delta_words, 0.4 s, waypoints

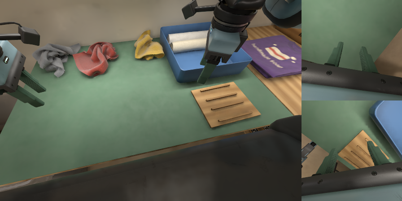R 156 234 253, 0 100 0, 32 0 95, 70. L -303 249 173, -1 100 -1, 37 0 -93, 40. Base. Head -12 58. Camera 398, 0 85 53, 100 0 0

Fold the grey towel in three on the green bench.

R right 0 L right 0 B496564499 E500500
